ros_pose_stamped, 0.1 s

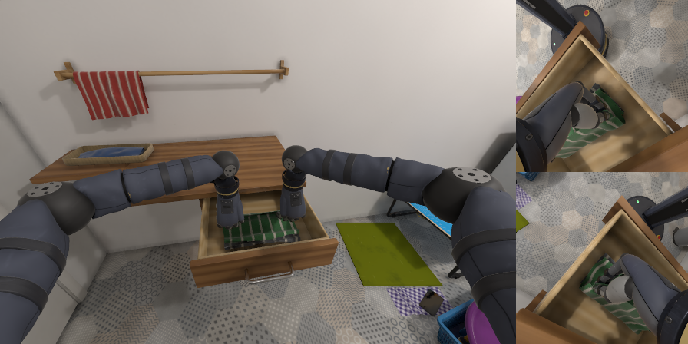R 614 -107 751, 56 14 -81, -79 -19 -58, 0, tips 14 39 125, 21 48 125, 6 48 126, -12 47 122, -28 49 109. L 580 101 752, 58 4 -81, 81 5 58, 0, tips 16 -42 125, 21 -53 126, 4 -46 125, -13 -47 122, -28 -49 109. Base. Head 0 33. Camera 139 0 1217, 84 0 -54, 0 -100 0
right_pose: {position: {x: 0.6142, y: -0.1066, z: 0.7511}, orientation: {x: -0.749, y: 0.588, z: -0.188, w: 0.240}}
right_gripper: {position: 0.0000}
right_thumb: {thumb_x: 0.0140, thumb_y: 0.0391, thumb_z: 0.1247}
right_index: {index_x: 0.0211, index_y: 0.0480, index_z: 0.1249}
right_middle: {middle_x: 0.0064, middle_y: 0.0481, middle_z: 0.1259}
right_ring: {ring_x: -0.0123, ring_y: 0.0472, ring_z: 0.1220}
right_little: {little_x: -0.0280, little_y: 0.0493, little_z: 0.1090}
left_pose: {position: {x: 0.5805, y: 0.1010, z: 0.7515}, orientation: {x: 0.650, y: 0.695, z: 0.224, w: 0.209}}
left_gripper: {position: 0.0000}
left_thumb: {thumb_x: 0.0156, thumb_y: -0.0422, thumb_z: 0.1246}
left_index: {index_x: 0.0214, index_y: -0.0526, index_z: 0.1263}
left_middle: {middle_x: 0.0038, middle_y: -0.0463, middle_z: 0.1253}
left_ring: {ring_x: -0.0125, ring_y: -0.0471, ring_z: 0.1220}
left_little: {little_x: -0.0278, little_y: -0.0490, little_z: 0.1091}
base: {forward: 0.0000, left: 0.0000, turn_left: 0.000}
head: {pan: 0.001, tilt: 0.575}

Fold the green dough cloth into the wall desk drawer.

right_pose: {position: {x: 0.6030, y: -0.1097, z: 0.7437}, orientation: {x: -0.753, y: 0.590, z: -0.181, w: 0.229}}
right_thumb: {thumb_x: 0.0200, thumb_y: 0.0757, thumb_z: 0.1053}
right_index: {index_x: 0.0189, index_y: 0.0296, index_z: 0.1161}
right_middle: {middle_x: 0.0050, middle_y: 0.0375, middle_z: 0.1200}
right_ring: {ring_x: -0.0122, ring_y: 0.0479, ring_z: 0.1219}
right_little: {little_x: -0.0279, little_y: 0.0492, little_z: 0.1090}
left_pose: {position: {x: 0.5702, y: 0.0990, z: 0.7440}, orientation: {x: 0.654, y: 0.699, z: 0.213, w: 0.197}}
left_gripper: {position: 0.0001}
left_thumb: {thumb_x: 0.0200, thumb_y: -0.0776, thumb_z: 0.1053}
left_index: {index_x: 0.0188, index_y: -0.0288, index_z: 0.1151}
left_middle: {middle_x: 0.0050, middle_y: -0.0373, middle_z: 0.1201}
left_ring: {ring_x: -0.0125, ring_y: -0.0475, ring_z: 0.1220}
left_little: {little_x: -0.0278, little_y: -0.0489, little_z: 0.1091}
